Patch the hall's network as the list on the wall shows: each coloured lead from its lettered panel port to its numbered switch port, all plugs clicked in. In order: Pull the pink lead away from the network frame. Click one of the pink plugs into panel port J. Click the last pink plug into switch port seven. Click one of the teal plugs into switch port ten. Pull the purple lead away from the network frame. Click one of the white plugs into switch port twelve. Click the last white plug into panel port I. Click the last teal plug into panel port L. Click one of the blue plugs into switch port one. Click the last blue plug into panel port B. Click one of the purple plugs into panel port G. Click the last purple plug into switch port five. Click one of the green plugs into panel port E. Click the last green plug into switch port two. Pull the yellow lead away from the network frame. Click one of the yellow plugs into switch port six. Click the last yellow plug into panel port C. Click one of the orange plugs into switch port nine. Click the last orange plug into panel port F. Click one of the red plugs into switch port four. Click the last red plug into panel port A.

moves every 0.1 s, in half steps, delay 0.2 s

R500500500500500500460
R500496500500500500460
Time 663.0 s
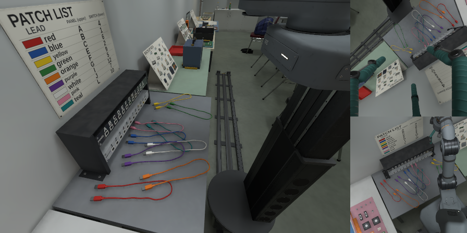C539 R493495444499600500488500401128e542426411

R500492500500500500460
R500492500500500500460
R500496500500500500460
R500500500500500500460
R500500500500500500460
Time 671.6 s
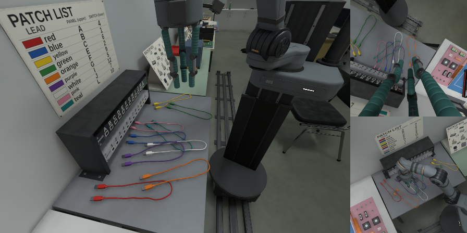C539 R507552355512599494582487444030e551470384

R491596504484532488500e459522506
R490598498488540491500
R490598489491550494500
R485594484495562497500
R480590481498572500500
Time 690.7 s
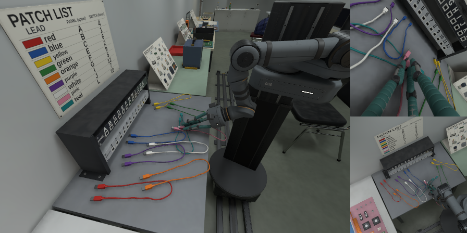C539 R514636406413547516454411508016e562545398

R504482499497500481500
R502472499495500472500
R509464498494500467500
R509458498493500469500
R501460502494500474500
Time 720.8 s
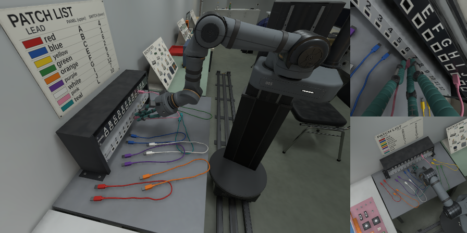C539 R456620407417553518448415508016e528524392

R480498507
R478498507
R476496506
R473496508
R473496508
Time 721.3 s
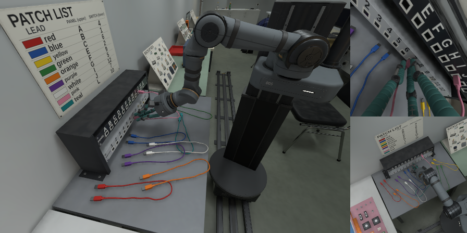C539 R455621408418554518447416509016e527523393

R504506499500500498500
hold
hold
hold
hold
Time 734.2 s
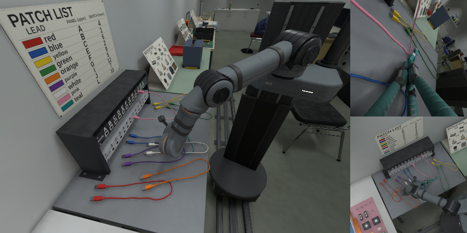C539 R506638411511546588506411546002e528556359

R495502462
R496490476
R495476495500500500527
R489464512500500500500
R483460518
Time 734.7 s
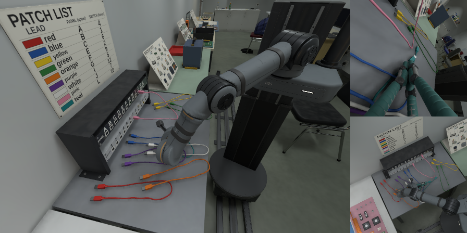C539 R504636402511547588506412546003e530556354

R481464520
R482470516
R489482510
hold
hold
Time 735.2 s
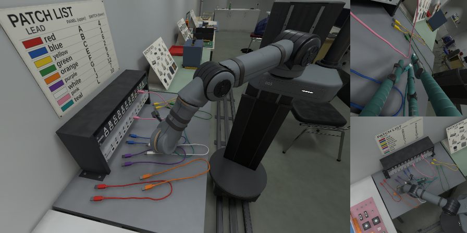C539 R500628407512547587506412547030e527548357

R500500500
R500500500500502500495
R507506504498506501500
R516512508493510502500
R522514512493514502500
R524516512491518502500
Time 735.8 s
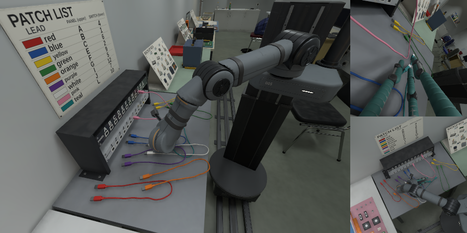C539 R501629407514548586508412548025e526548358

R520522511492516500500
R516524508494512500500
R511528505498508501500
R505526503498504501493
R502518500
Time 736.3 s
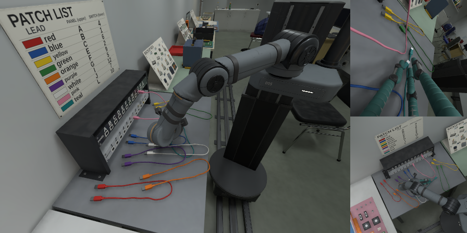C539 R506634410524554581516416552025e524550363

R498508500
R498506500
hold
hold
R498504500500500500482
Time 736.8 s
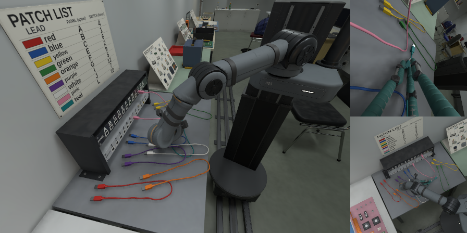C539 R507637410525554580516416552018e524552363

hold
R498504500500500502500
hold
hold
hold
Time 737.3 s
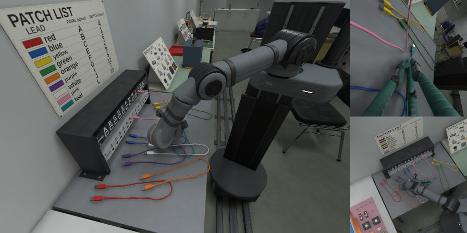C539 R507637410525554580516416552017e524552363

hold
hold
hold
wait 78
R496478507
R493454513500496502500
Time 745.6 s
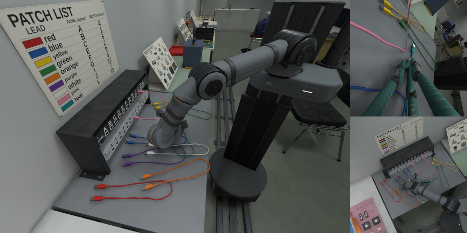C539 R507637410525554580516416552016e524552363

R490446514498488500500
R489456512500478498500
R485472511500470498500
R483484510500466498500
R483488508500462500500
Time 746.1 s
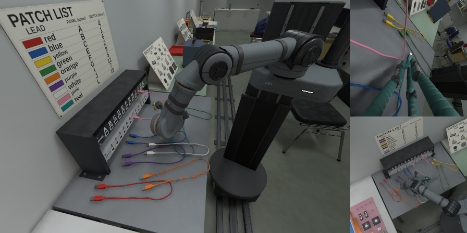C539 R504626413512555583508417555016e527537362

R483490508500462500500
R484490506498462500500
R482490506498462500500
R482490506498462500500
R484490506500462498500e532478514
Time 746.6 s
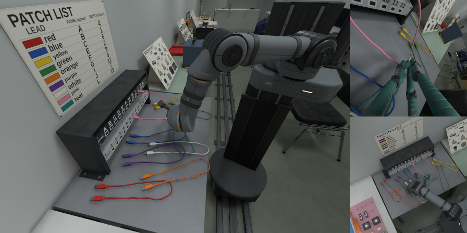C539 R499623416483556581488417554016e533528362

R484490506500462498500
R482488506498462500500
R482490506498460500500
R482490506498460500500
R483490504498462500500
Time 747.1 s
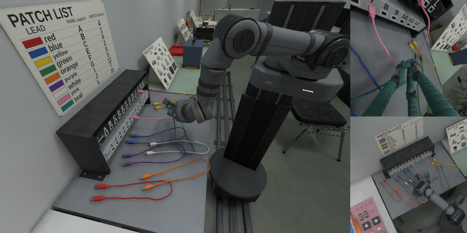C539 R495621418456557570469418547016e541521368

R483490504498462500500
R482490506500462500500
R484490506498462500500
R484488504498460500500
R484490504499460498500
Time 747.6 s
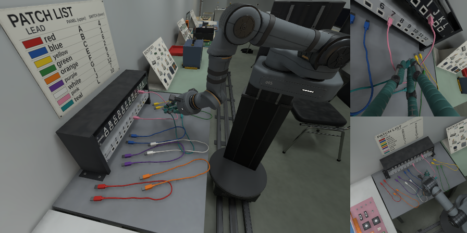C539 R490618419435557550454418534016e545517382

R483490504498460500500
R482490506498462500500
R480490507498462500500
R475492510498464500500
R460502521498474500500
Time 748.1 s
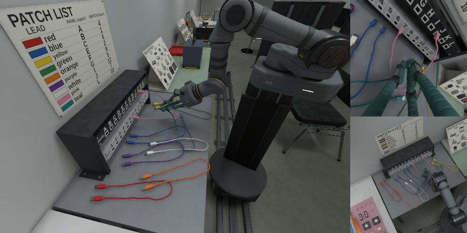C539 R486615420423559524444419516016e547513401

R443510531500484500500
R433516537500492500500
R435518537
R444518535
R453514530
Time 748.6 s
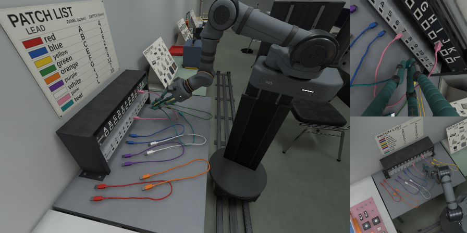C539 R472618427421559513441420509016e541516412

R473508518
R490502508
hold
hold
hold
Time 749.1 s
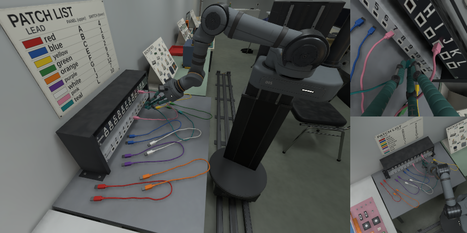C539 R465620431420559513442419509016e538520415

R498500500
hold
R493498502500498498500
R486496505502498499500
R484496506
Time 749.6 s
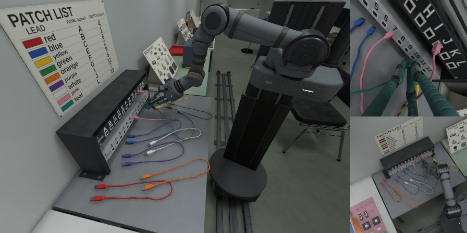C539 R465620431420559513441419509016e538519415

R489498503
R491500502
R491500502
hold
R494500500
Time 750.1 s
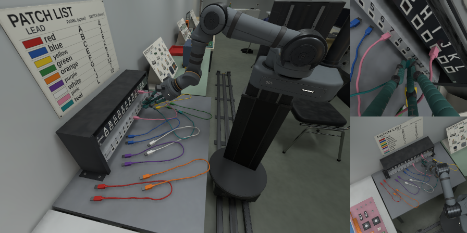C539 R462619432421560513441420508016e536519415

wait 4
R491500502
R487500503
R483500504
R483500504
R481500503
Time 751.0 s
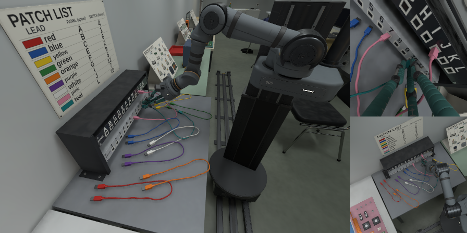C539 R461620433421560513440420508016e536519415

R478500505
R478498505
R476500506501498502500
R474500506
R498502500500500502500
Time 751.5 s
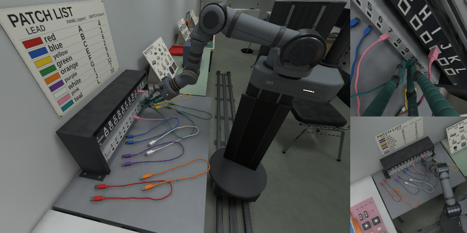C539 R460620433422561513439421508016e535519415

R502502499
R502502499500500500500
hold
hold
hold
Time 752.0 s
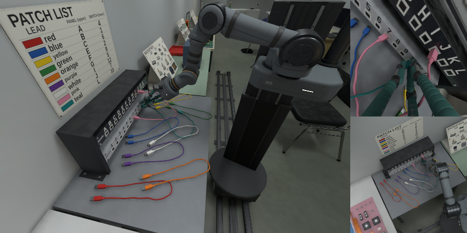C539 R460619433421560513440420508016e535519415

hold
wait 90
R502500499500500500510
R502500499500500502507
hold
hold
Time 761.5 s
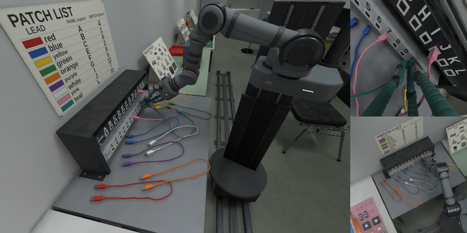C539 R460619433421560513440420508017e535519414

R506492500
R526478496
R549462492
R566446490
R578440486
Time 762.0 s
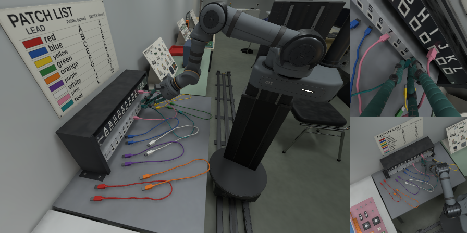C539 R464616432421560513441420508023e539515414

R580438487
R580440487
R580440487
R576444486
R565452486
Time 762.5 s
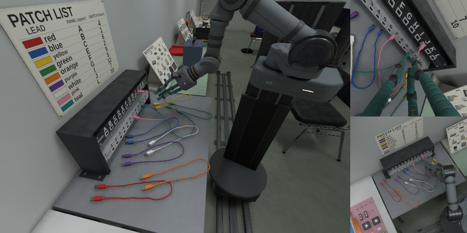C539 R485600429421560513441420508023e555497412

R550470480499502498500
R531498468497508495500
R518522451498514491500
R519538433497520489500e489512419
R524546420495524486500e494518400
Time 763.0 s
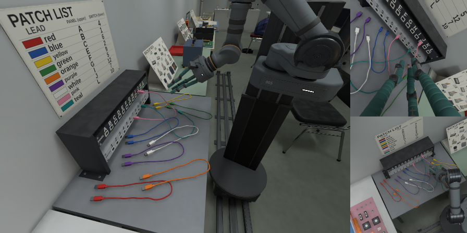C539 R499593423423561515440421512023e563489405

R528548414493526486500
R526550412493528486500
R524550413495528486500
R525552409495526486500
R527550410493526486500
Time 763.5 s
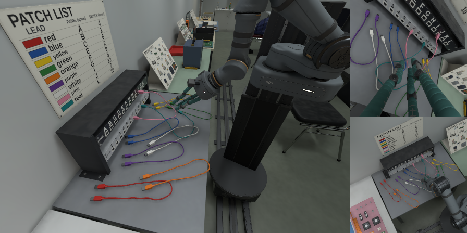C539 R505605401435571527435430530023e560495378

R526550414493526486495
R525550418493524486500
R519552433495520488500
R513556458498514493500
R507550481
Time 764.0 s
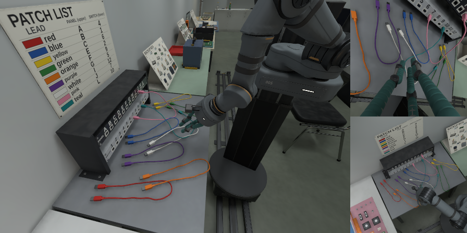C539 R512619378452580536437440549018e557503354

hold
R500504500498500500500
hold
R500500500
R493506504
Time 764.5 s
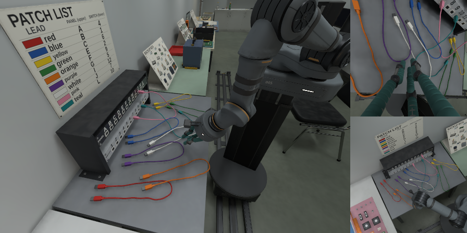C539 R513627374456581538438441552018e555509350

R482516516498498500500
R471528526
R468534527498500500500
R474534520
R487534509498500500500
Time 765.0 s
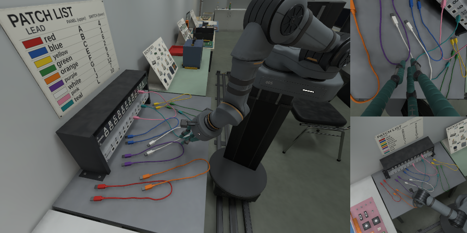C539 R509631378456582537437442552018e550514355

R495528503498500500491
R500516502
R500506500
R498504500500500500486
hold
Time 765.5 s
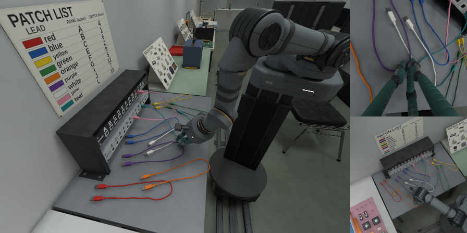C539 R506638380456582537437443553010e547519356

hold
hold
hold
hold
hold
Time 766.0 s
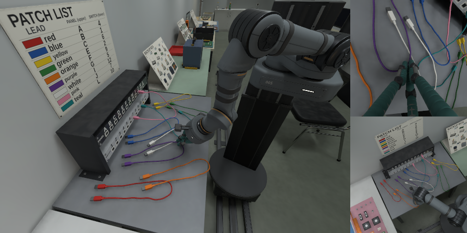C539 R506638380456582537437443553006e547519356

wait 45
R495476495500502500500
R490452489502506500500
R485436486502510500500
R484432483502510500500
R479426476500510500500
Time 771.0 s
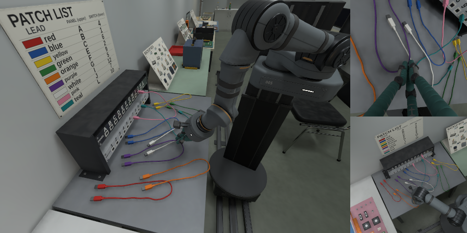C539 R504630378457582539440442555006e548512354

R477422469500510500500
R473418458502510500500
R474424448502510500500
R482440434502510500500
R492462424500510500500
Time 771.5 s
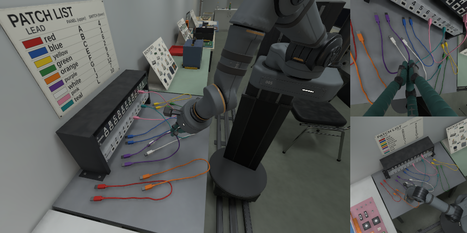C539 R498609368461582543445442560006e551496350

R498480417500510500500
R502494426500510500500
R503500455
R501500486
R500500500
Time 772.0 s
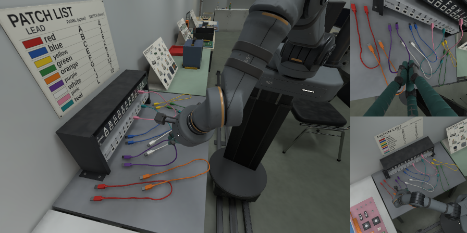C539 R498604350465582546450442564005e553499341

hold
hold
hold
hold
hold
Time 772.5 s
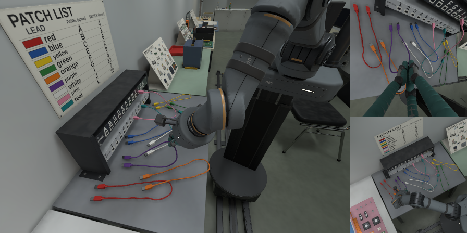C539 R498604350465582546450442564005e554498341

R519512497
R541524492500502500500
R556532489
R561536488500502500500
R563538489500502500500
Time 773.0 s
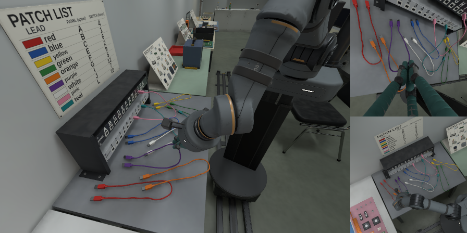C539 R505608348465582546450442565005e557500338

R562536491500504500500
R562536493
R563536497500502498500
R561536511500504500500
R557534529500504500500
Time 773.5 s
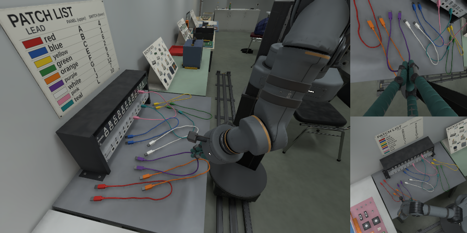C539 R520617347465581547452442566005e563503332

R552530540500504498500
R548526547500504498500
R547526551500504500500
R547526551500504500500
R546526549500504498500
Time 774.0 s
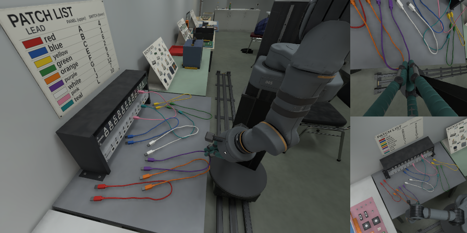C539 R535626356467581548454442567005e567507329

R546524547
R545524544500502500500
R543522542e514524518
R543522542
R545522542
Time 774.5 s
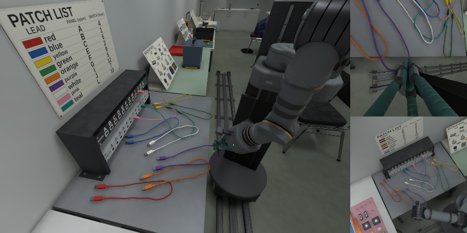C539 R548633370468582548456442569005e569514332

R543524542
R544524540
R540520537
R535518532500500500516
R520510519
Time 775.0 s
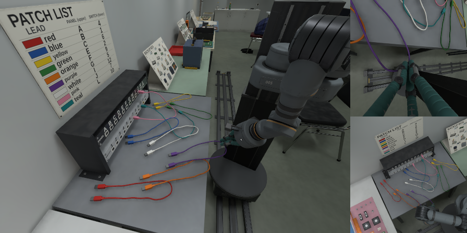C539 R558639380468581549456442568005e572520336

hold
R500500500
hold
hold
hold
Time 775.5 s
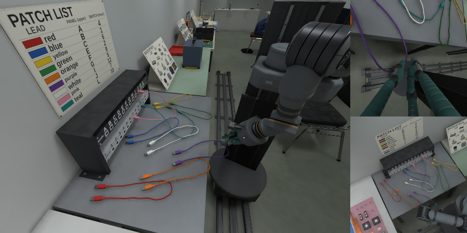C539 R562641383468581548456442568021e573523338

hold
R500472500500500500504
R500446502
R491436502500494500500
R481442503500486500504e515440531
R466460504502478500500e518456544
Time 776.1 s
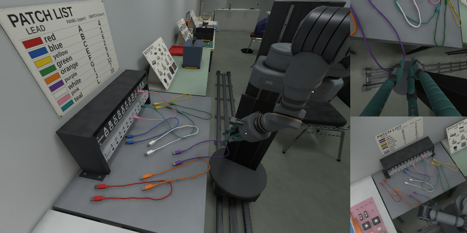C539 R561631383467582548455442568025e574514340

R456480503501470502500e511480548
R448490503501464504500
R444490502501462504500
R446488503501462504500
R447490505501460504500
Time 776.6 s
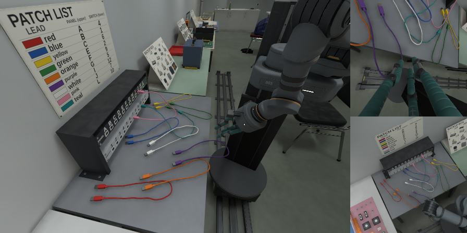C539 R549625384454581537439441552029e575507353

R447490505499460504500
R446490503500462502500
R446490503500462502500e514486576
R446490503499462504500
R449486506499460506500
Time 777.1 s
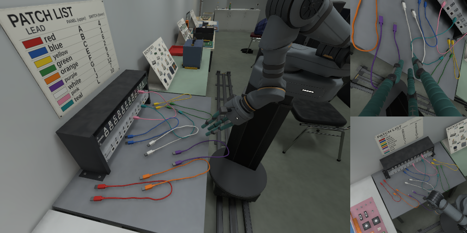C539 R534623385442579518425439527029e571505370

R447488505499462504500
R442490502500462502500e470494571
R446490501500462502500
R450490504499460504500
R449490506499460504500
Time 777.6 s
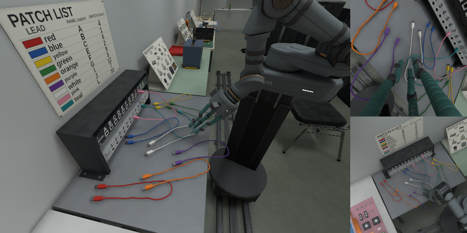C539 R520619386437577497423437499029e566503388

R448490503498460501500e464496561
R446490503498462501500e457496555
R446490503499462504500
R448490503499460504500
R449490506500460502500
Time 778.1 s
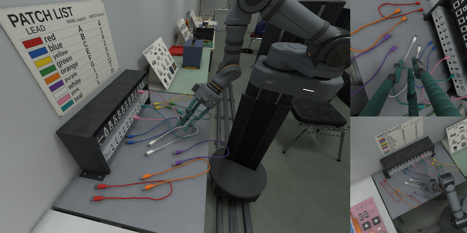C539 R507617387439576477429435474029e560502400

R444498509498464501500
R431518512498468501500
R422538514500474502500
R429550513500484502500
R444550511
